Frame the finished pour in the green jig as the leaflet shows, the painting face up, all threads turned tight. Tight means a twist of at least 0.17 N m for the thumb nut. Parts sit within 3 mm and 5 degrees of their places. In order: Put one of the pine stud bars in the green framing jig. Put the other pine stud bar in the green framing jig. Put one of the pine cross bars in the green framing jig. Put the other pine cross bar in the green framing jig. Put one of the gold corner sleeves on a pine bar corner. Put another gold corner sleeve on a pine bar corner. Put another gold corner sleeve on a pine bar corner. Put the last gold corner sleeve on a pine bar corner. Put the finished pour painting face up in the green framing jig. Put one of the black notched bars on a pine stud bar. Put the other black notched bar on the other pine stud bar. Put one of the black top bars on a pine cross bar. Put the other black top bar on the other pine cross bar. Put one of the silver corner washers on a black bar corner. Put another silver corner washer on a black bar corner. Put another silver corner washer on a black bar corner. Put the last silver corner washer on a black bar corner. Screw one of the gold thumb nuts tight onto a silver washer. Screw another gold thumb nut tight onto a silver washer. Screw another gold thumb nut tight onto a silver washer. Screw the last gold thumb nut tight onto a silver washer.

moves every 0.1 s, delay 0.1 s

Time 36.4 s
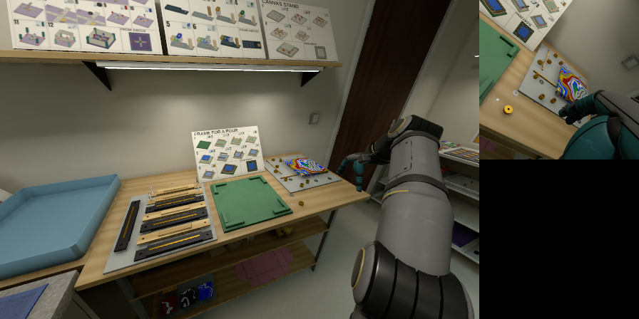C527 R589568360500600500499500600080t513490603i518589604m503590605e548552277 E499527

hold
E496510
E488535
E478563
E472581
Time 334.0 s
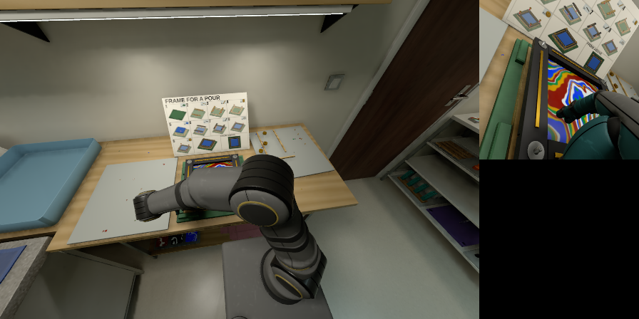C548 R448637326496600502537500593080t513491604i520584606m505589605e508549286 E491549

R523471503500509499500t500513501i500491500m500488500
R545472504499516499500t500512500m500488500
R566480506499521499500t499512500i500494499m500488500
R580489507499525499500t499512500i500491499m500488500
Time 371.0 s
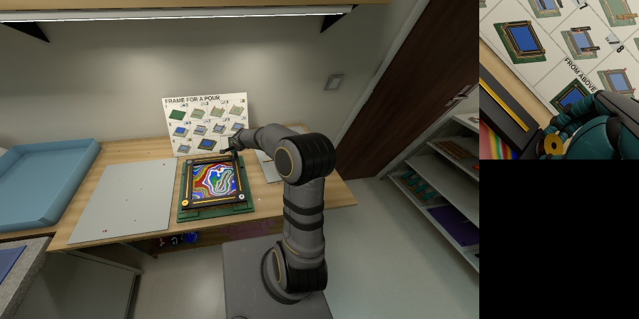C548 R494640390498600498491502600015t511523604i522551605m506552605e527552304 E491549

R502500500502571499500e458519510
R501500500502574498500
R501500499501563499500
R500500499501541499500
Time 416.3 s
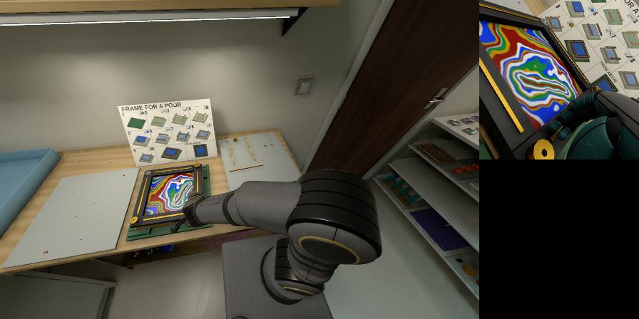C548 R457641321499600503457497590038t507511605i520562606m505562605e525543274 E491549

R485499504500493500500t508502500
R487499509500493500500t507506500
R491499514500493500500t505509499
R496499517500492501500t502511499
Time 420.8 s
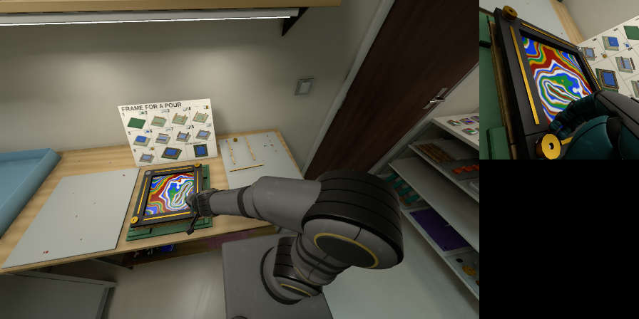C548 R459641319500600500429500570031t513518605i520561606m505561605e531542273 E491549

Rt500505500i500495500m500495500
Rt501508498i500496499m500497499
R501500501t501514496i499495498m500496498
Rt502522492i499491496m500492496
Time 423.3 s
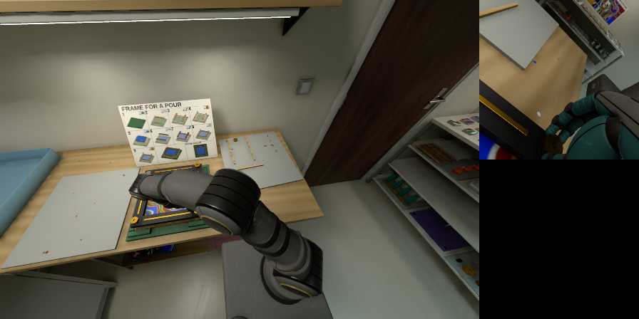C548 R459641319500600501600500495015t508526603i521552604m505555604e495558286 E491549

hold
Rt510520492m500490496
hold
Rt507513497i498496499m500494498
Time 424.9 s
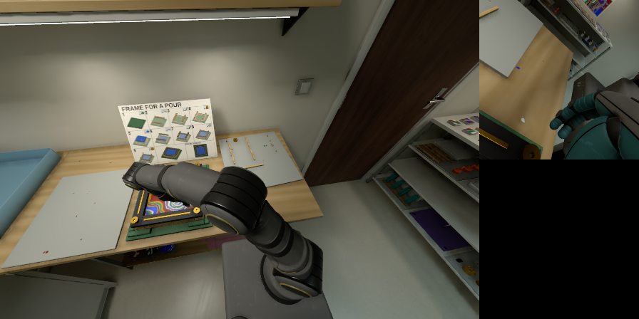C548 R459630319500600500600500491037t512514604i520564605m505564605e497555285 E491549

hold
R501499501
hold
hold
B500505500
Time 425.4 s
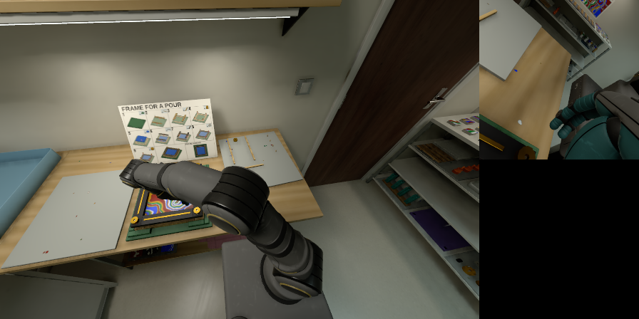C548 R459628319500600500600500492037t512514604i520564605m505564605e498555285 E491549

B500516500
B500530500
B500543500
B500553500
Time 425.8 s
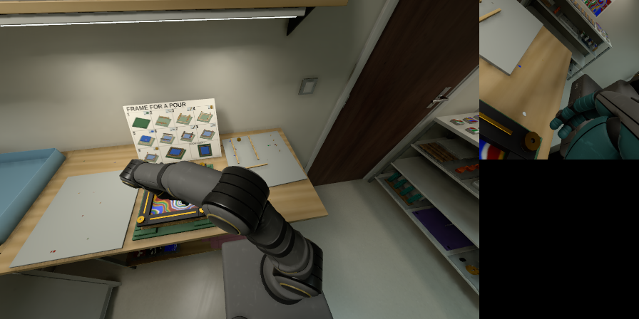C548 R459628319500600500600500492037t512514604i520564605m505564605e500555285 E491549

B500560500
B500563500
B500564500
B500562500
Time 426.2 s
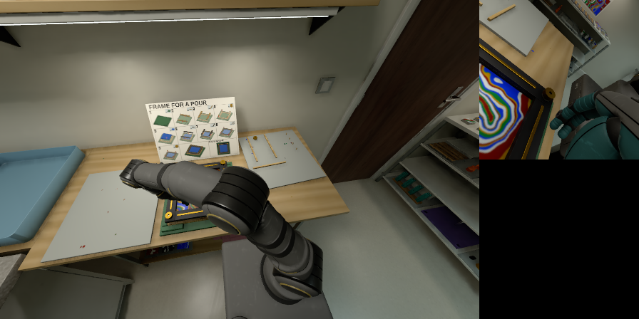C548 R459628319500600500600500492037t512514604i520564605m505564605e498555285 E491549

B500556500
B500547499
B500536499
B500524500
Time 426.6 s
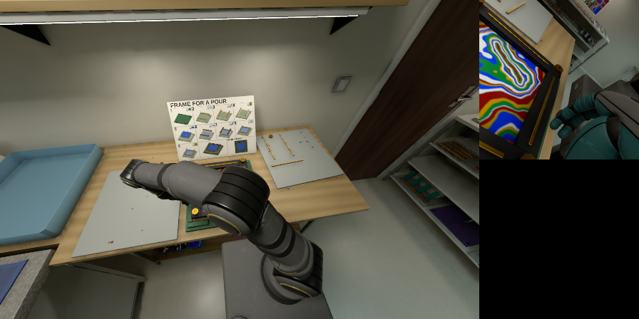C548 R460628319500600500600500492037t512514604i520564605m505564605e499554285 E491549

hold
hold
hold
hold
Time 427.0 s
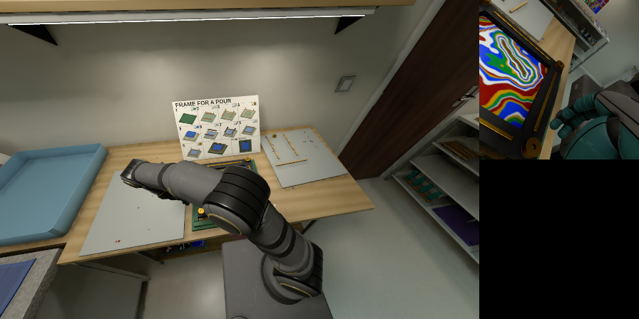C548 R459628319500600500600500491037t512514604i520564605m505564605e498555285 E491549

hold
hold
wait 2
Rt500498501i499504501m500497499
Rt500490502i497512502m499484490
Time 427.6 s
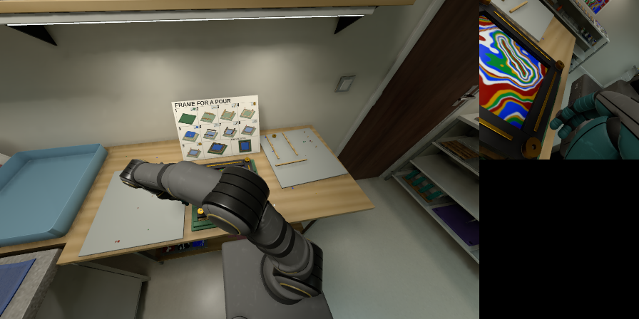C548 R459628319500600500600500492037t512514604i520564605m505564605e498555285 E491549

Rt501482500i496520500m499477476
Rt501479498i495520498m500477464
Rt501484497i495514497m501487468
Rt500490498
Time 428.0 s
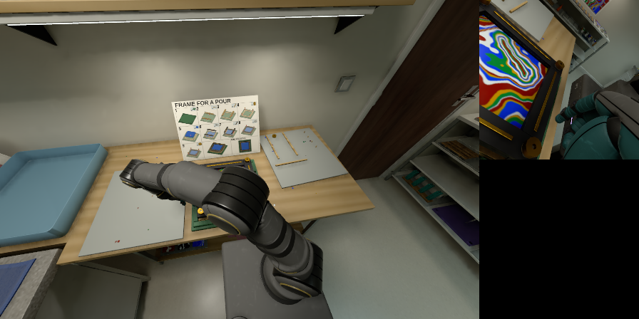C548 R459628319500600500600500492050t513499605i517582606m504541583e498555285 E491549

hold
Rm500500497
hold
R502500502t500507502i500493502
R510499511501498500500t500513502i500487502
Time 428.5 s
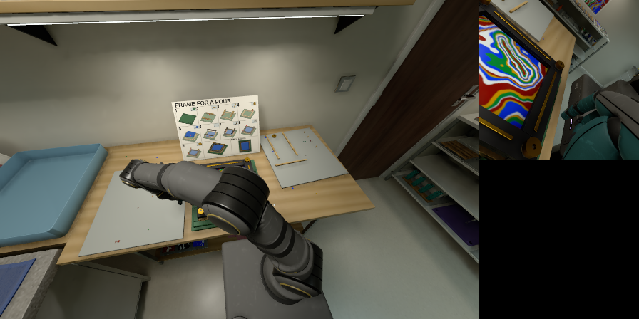C548 R459628319500600500600500492061t513489603i513589604m505537563e498555285 E491549

R521499524502496500500t500516501i500484501
R535498540503493500500t500512500i500488500
R545498553504491500500t500509499i500490499
R552498560506489500500t500510500i500495500
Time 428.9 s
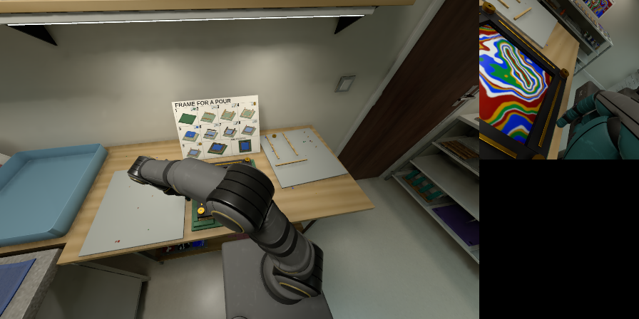C548 R466628327500600503600500496037t513505605i513572605m505537562e503552286 E491549

R555498564507487500500t500506500i500495500
R556497564508485500500t500505500i500495500
R557497565508484501500t500503500
R557497565509484501500t500501500
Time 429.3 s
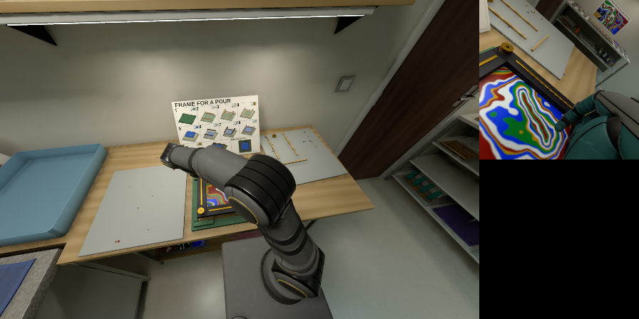C548 R483628347499600510599500510026t513512604i513566605m505537562e510549287 E491549

R558498565509483502500t500509499i500491499m500500498
R557498565509482502500t500501500i500499500m500499500
R557498565509482503500i500501500m500500501
R557497565509482503500m500500501
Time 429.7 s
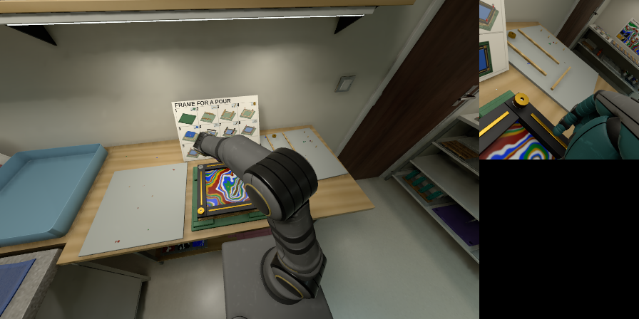C548 R501627368494598518596500529019t513517604i513561605m505536562e516547289 E491549

R558497565509482504500
R558498565509481504500
R558498566509481504500
R558498566509482505500
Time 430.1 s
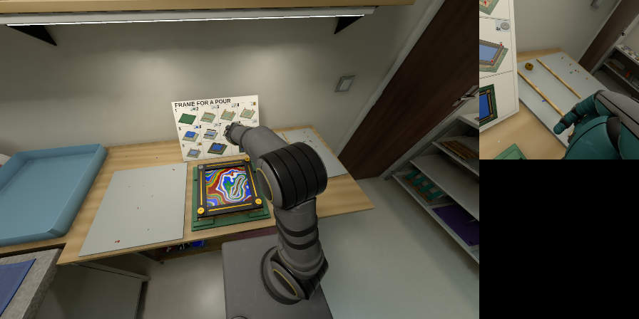C548 R519627388486596524588501547023t513514605i513564605m505537562e520548294 E491549

R558497566509482505500
R558497567509483506500
R558498567508483505500
R558500568507484506500
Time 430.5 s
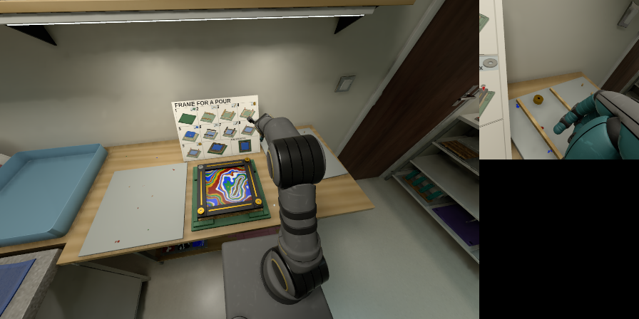C548 R534626406477593528578501562023t513514605i513564605m505537562e525552303 E491549

R558504566507485506500
R553518559507487506500
R546535549506488506500
R531547533505490506500
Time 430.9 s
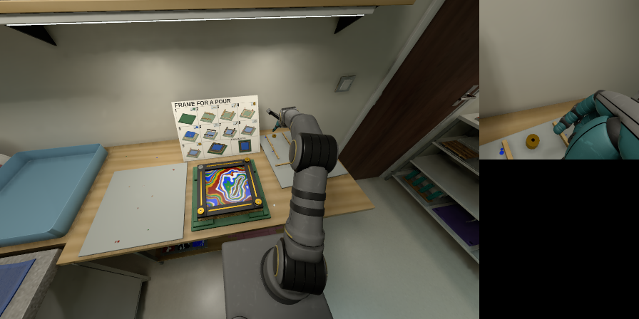C548 R551628427467590529566501575023t513514605i513564605m505537562e542564318 E491549

R518550518504493505500
R508537507503496503500
R502521502
R500508501
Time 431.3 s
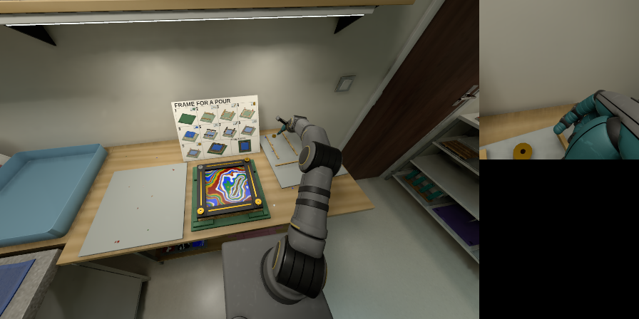C548 R559643435460587529559500581023t513514605i513564605m505537562e554579325 E491549

hold
hold
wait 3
R500499499
hold
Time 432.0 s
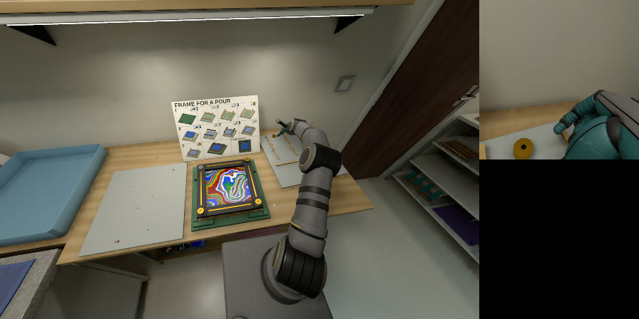C548 R559644435460587529559500581023t513514605i513564605m505537562e554580325 E491549

hold
hold
R491500509
R483502517
R481513519
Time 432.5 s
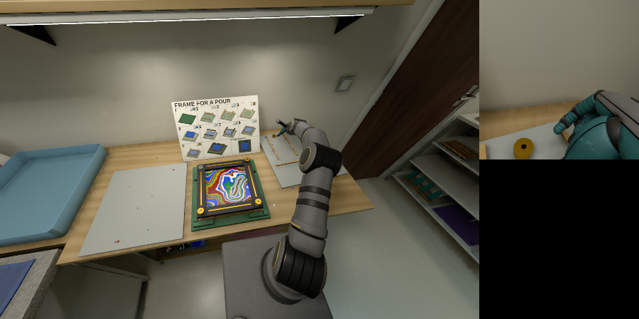C548 R558644437460587529559500581023t513514605i513564605m505537562e553581327 E491549

R486525514
R493529507
R497526503
R499517501
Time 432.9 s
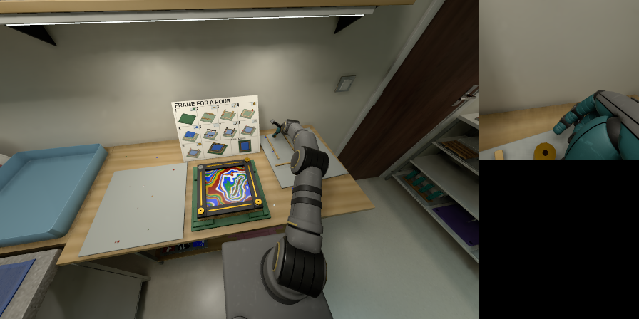C548 R554650441460587529559500581023t513514605i513564605m505537562e550587330 E491549

hold
hold
hold
hold
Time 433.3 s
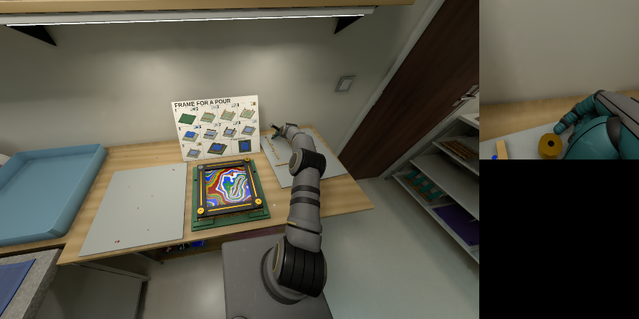C548 R554654441460587529559500581023t513514605i513564605m505537562e550590331 E491549

Rt500506500i500496500
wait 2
Rt499505500i500496500
Rt499505500
Ri500496500
Rt499505500i500496500
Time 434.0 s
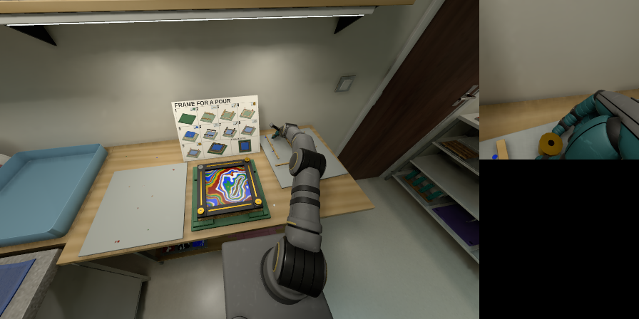C548 R554654441459587529559500581014t514521605i513558605m505537562e550590331 E491549

Rt499505499
Rt499505499
Ri500497499
Rt500511497i501489497m500500498
